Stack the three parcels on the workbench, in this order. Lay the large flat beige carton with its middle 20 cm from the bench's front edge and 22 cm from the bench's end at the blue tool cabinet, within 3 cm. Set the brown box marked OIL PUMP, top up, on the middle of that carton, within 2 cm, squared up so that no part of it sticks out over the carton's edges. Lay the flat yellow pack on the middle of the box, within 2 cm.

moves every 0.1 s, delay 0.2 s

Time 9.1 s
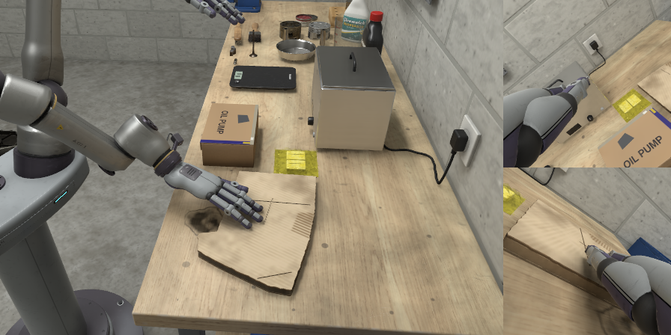C536 R481668425524597489587474458030t561614582i533655610m505667614r478656610 L463590502496600494400497508034t561386581i533341606m505330611r478339606

R497468510519501505500i500504495m500495505r500503497 L501512500487490509500
R496470513519500503500i501504495m500505495r499505495 L502512500486491509500
R495472512518500502500i500503496m500509491 L502512501486490508500
R495473512518499501500m500509491r500504496 L502511502487489508500
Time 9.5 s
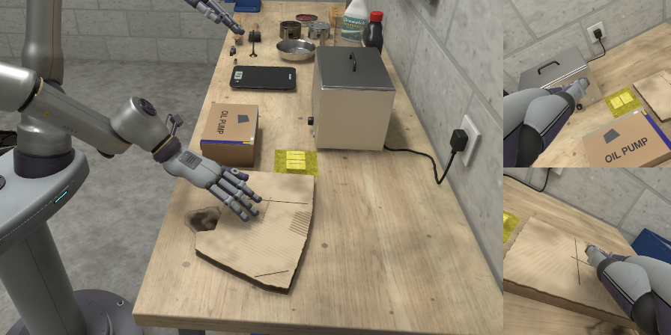C536 R480657430518597513587490452028t561614582i533657607m506660621r478656610 L463595501486595473401484497034t561386582i533341606m505330611r478339606

R494475511518499500500m500506494 L503511501487490509500
R494477512519499499500 L505511502487489509500
R494479512518500498500 L505511503488489508500
R494479513518500498500 L505511503488489508500
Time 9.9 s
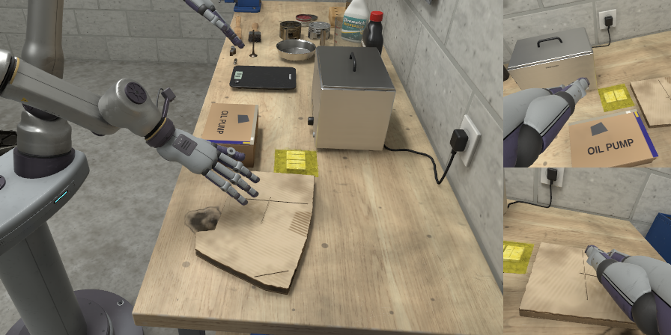C536 R478645437518590540588503453033t561614582i533658605m506670611r478660606 L464600501480585452406469485034t561386582i533341606m506330611r478339606

R493482514518500498500 L506510503488489508500
R492483515518500498500 L506510504488488508500
R492485515519500498500 L507511505488488508500
R492487516519500499500 L507511505488488508500
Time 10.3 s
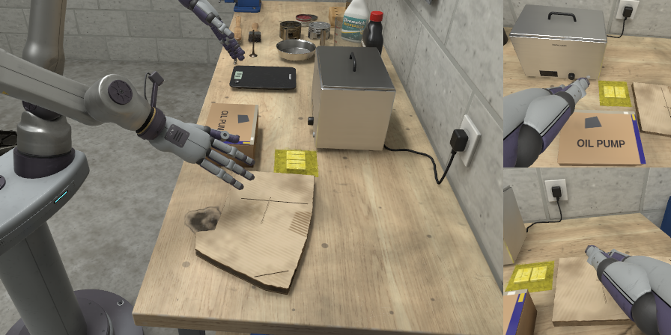C536 R475636444521576562588513455033t561614582i533658605m506670611r478660606 L467604501480572434414455477034t561386582i533341606m506330611r478339606

R491490515518500500500 L508510505488488507500
R491491516518500500500 L508510507488488507500
R491493517519500500500 L509511507488488508500
R491494517518500500500 L509511508488488508500
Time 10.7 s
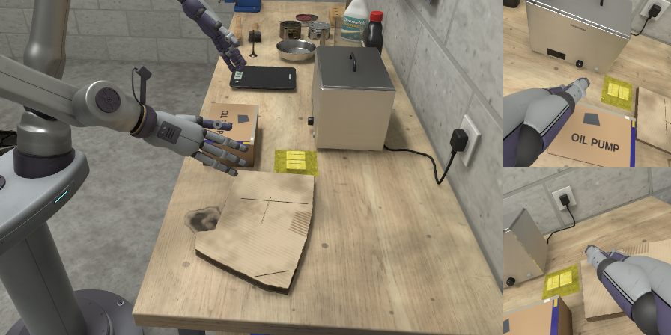C536 R472631450522558579588522459033t561614582i533659605m506670611r478660606 L470607503485558420423442472034t561386582i533341606m506330611r478339606

R491495517518501499500 L508511509489487507500
R491497519518502498500 L509512509489487507500
R490498523518503497500 L509512510488487508500
R490499525516504496500 L509512510489488507500
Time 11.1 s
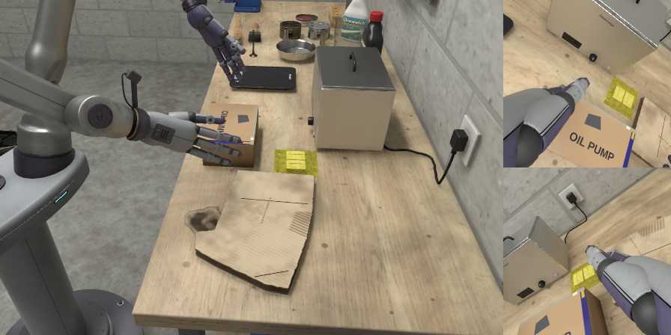C536 R468627460524530592588532466033t561614582i533659605m506670611r478660606 L475612506497540408438427471034t561386582i533341606m506330611r478339606

R491501522512505495500 L507509509491490506500
R493502519508505496500 L506508507493493505500
R496502511504503498500 L503504504497496502500
hold
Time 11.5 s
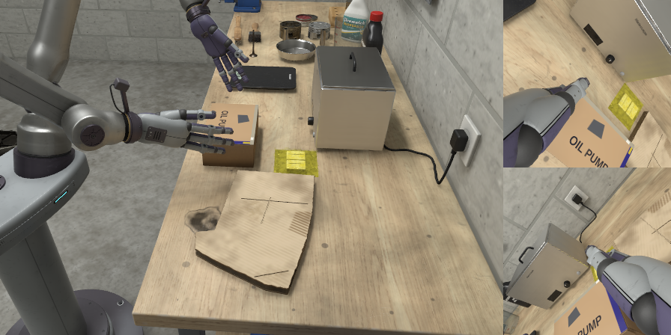C536 R465626468531512594588533466033t561614582i533659605m506670611r478660606 L478615509507527404449418473034t561386582i533341606m506330611r478339606

L500499500500500500500
L500500500
hold
hold
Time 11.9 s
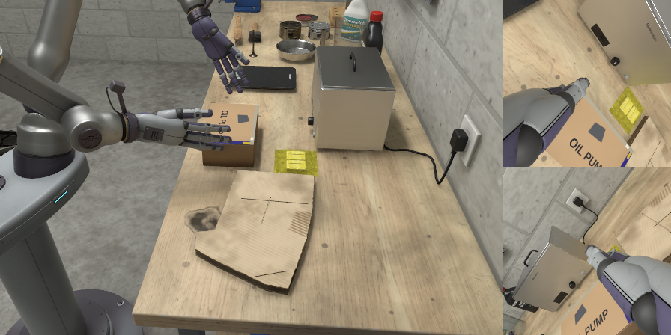C536 R464626470533510594588533466033t561614582i533659605m506670611r478660606 L479616510509525404451417474034t561386582i533341606m505330611r478339606

hold
R500514503 L500514497
R500527506 L500528494
R501535509 L500535491
R501532512 L499531488
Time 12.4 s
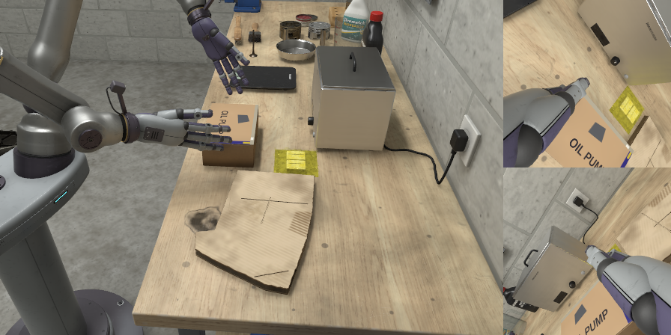C536 R464630471533510594588533466033t561614582i533659605m505670611r478660606 L479620509509525404450417474034t561386582i533341606m505330611r478339606

R501522517501499500500 L499521483499500500500
R500509520501497500500 L498509480497501500500
R500502520501495500500m500500499 L498502481496502501500
R499500520502494500500i500499502m500497503 L498498483496503501500i500502502m500502503r500502503
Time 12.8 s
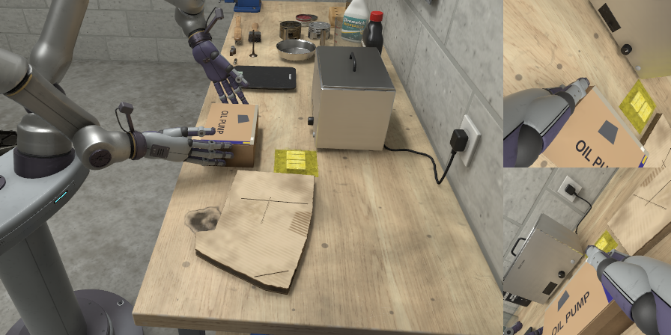C536 R464641477532509594588533467034t561614582i533659605m506671609r478661606 L478631503508524403450417475034t561386582i533341606m505330611r478339606

R499494517i500499502 L498492484495503501500i500502502m500503504r500502503
R499488514m500495507r501496506 L498486487m500505506r500503504
R499480512i499495507m500493510r501495507 L498479489i499505506m500507508r501505505
R500474511i499494509m500491512r501493510 L498475490i499504505m500508510r501506507
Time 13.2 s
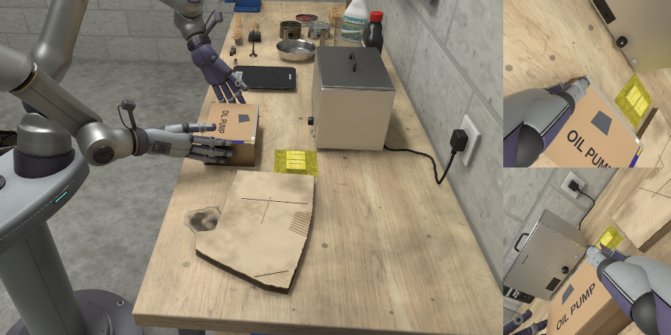C536 R464640480532510594588534466040t561614582i534664598m505678599r477667597 L478628500508524403450417475038t561386582i534337600m506324603r477335600

R500476509502493498500i499495507m500489516r501490513 L498478491m500506508r501507509
R500481509i499494508m500488517r501490513 L498483491i499505506m500508510r501508510
R500488510m500487517r501489514 L499490491i499506507m500509511r501509511
Ri499495507m500487517 L498495491i499506509m500510513r501510513
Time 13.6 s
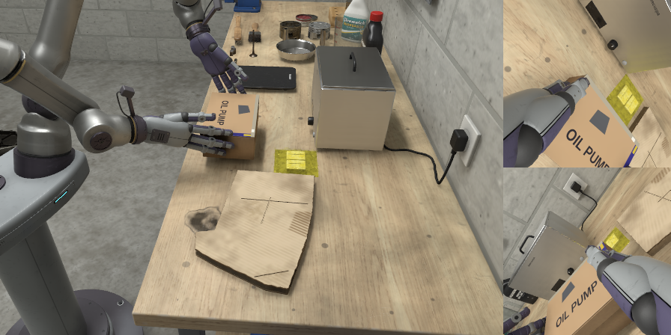C536 R464632480532510594588535467038t561614582i534661602m506677600r477666598 L478620499508524403451417475039t561386582i534337599m505323601r477334598

Rm500485518r501489513 Li499507510m500511514r501510513
Ri499495506r501489513 Lm500512515r501511514
Ri499494506m500485518r501489514 Li499508511m500512515r501512514
R500495510m500484519r501489513 L498498487i499509511m500512515r501510512
